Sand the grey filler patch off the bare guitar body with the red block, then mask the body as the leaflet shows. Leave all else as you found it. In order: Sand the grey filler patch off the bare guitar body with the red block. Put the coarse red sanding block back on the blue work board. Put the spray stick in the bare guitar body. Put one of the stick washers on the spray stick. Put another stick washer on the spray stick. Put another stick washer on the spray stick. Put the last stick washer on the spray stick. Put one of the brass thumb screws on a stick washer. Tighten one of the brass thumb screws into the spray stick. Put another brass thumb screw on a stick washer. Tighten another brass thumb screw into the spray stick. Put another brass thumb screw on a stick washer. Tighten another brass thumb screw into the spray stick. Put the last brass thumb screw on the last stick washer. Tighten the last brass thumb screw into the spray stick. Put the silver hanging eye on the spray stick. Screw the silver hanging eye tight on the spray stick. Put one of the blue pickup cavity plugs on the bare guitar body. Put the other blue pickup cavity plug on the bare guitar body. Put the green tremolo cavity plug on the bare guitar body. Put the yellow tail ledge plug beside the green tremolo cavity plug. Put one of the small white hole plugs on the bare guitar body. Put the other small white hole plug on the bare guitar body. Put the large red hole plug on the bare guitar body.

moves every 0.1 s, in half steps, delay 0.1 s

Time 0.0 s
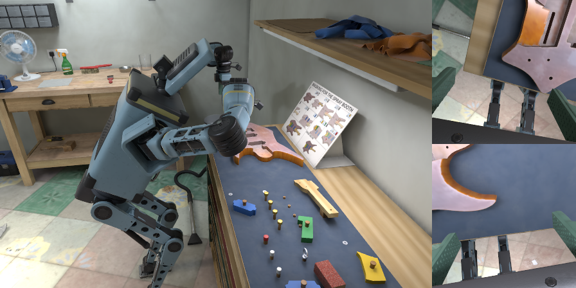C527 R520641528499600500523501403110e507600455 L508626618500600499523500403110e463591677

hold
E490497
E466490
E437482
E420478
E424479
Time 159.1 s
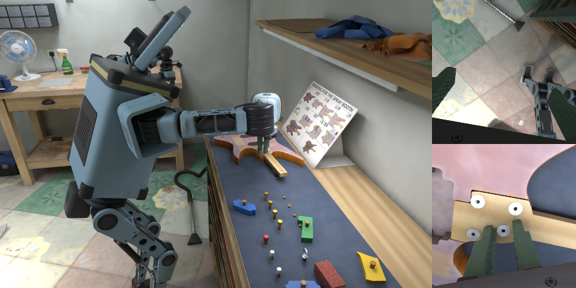C527 R549665544500600500568500427022e532593471 L431633660501600500550500414110e356594663

hold
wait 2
R498486488500500500504
R498470470500496500500
R497470438500478500500
R491484408498460500500
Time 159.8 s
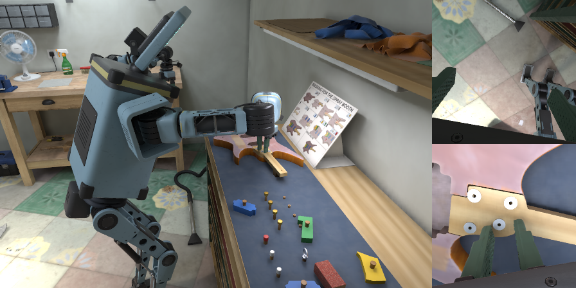C527 R549663542500600500568500427025e532592468 L431633661501600500550500414110e356594663

R490494392498454500500e476494396
R492498390500454500500
R492500390500456500500
R490500388498458500500
R490498388498458500500
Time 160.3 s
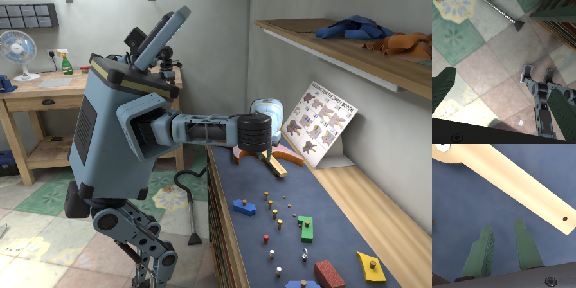C527 R546660514500600501592500460025e525593441 L431633661501600500550499414110e356594663

R490500390498458500500
R490500390498456500500
R490500392498456500500
R491502408498460502500
R493506428498468502500
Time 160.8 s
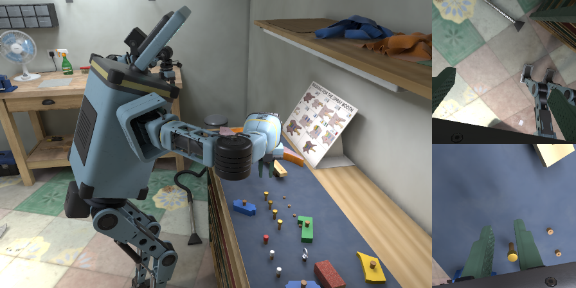C527 R543659484501600501600499499025e508598416 L431633661501600500550499414110e356594663

R497508452498480500500
R498510472
R498506488
R500502496
hold
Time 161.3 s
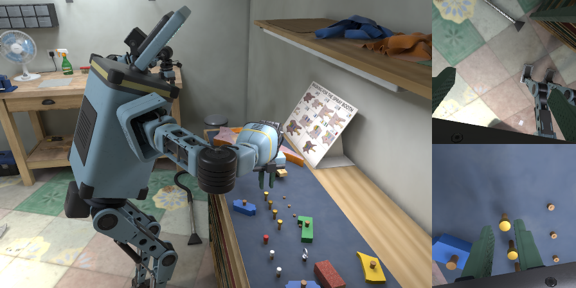C527 R541661472500600500599500515025e499600409 L431633661501600500551500414110e356594663

hold
R502510496
R502518492
R502526494
R500528498
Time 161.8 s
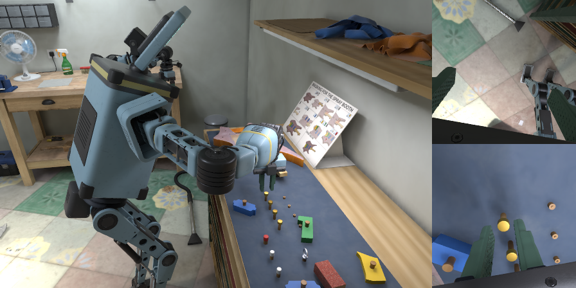C527 R542663471500600500599500515025e499601409 L431633661501600500550500414110e356594663

R500522500
R500514500
hold
hold
hold
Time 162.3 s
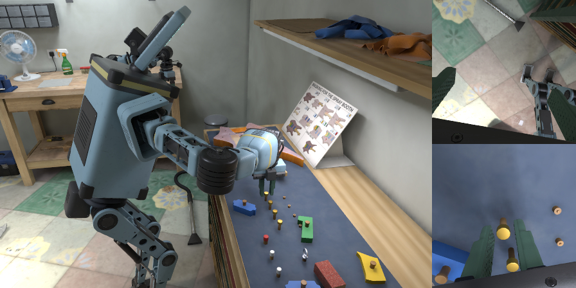C527 R542668471500600500599500515025e499601409 L431633661501600500550500414110e356594663

R500500500500500500475
hold
hold
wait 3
R500478500
R500454500
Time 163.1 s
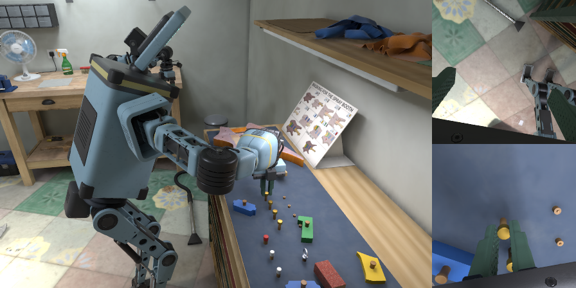C527 R542668471500600500599500515015e499601409 L431633661501600500550500414110e356594663

R500430508
R502420520500498500500
R505440546500480502500
R511472574500460502500
R513492592500452500500e565472561
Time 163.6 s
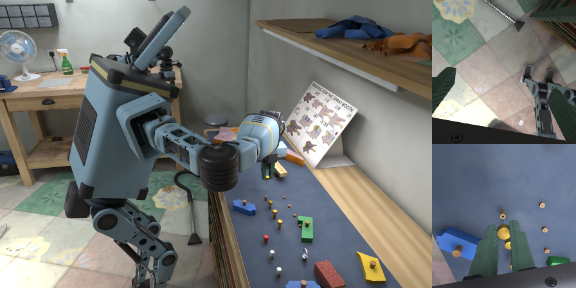C527 R542653474501600500599499517015e502599411 L431633660501600500550500414110e356594663

R513498600500452500500e565468569
R513498602500452500500e563470579
R511500602500452500500e557478581
R513498602502452500500e551480585
R513502600502452500500e545484587
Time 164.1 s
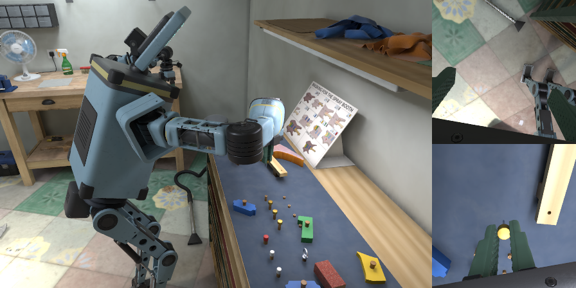C527 R546651502500600500579500561015e519591431 L431633661501600500550500414110e356594663

R513502600502452500500
R513498600500452500500
R511498602500452500500
R511500602502452500500
R513502600502450500500e515496592
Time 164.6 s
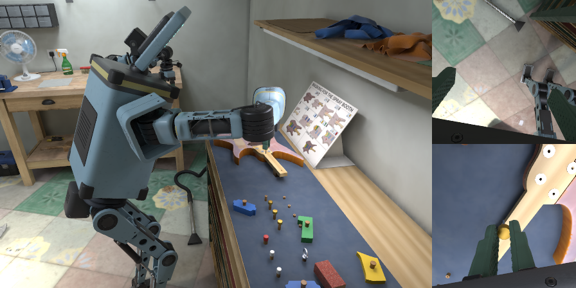C527 R550651529499600499544501590015e530589457 L431633661501600500550500414110e356595663

R511504594500450498500
R509506578500458498500
R505510556502472500500
R506516532502486500500
R504516518
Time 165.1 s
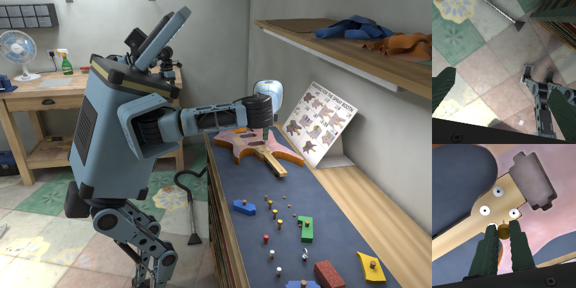C527 R552652551500600500507500600015e532590479 L431633661501600500550500414110e356595663

R502512508
R500504502
hold
hold
hold
R502504500
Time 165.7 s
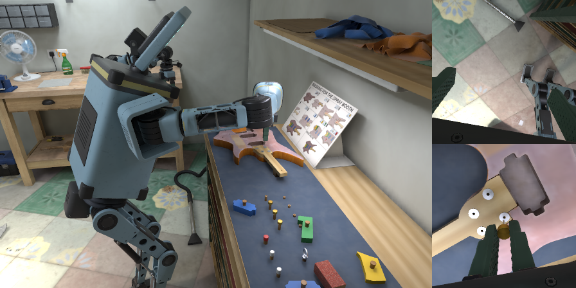C527 R553655554500600500504500600015e532591481 L431633661501600500550500414110e356595663

R504508502
R502510502
R500510502
R500508500
R500506500
